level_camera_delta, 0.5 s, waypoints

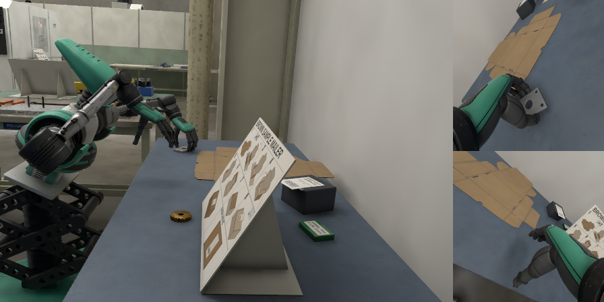R -225 297 1184, 0 100 0, 100 0 5, 96, tips 15 -12 123, 21 106 124, 4 106 125, -13 107 122, -28 104 102. L -168 415 1583, 3 100 -2, -84 4 54, 51, tips 16 -13 124, 21 -78 125, 4 -79 125, -13 -78 122, -27 -76 109. Base. Camera 1232, 1 26 97, 100 -6 0

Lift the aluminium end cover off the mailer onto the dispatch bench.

R500500500 L500475500500498500483t500477496i499512498m500507499r500502500l500502500 B500500500
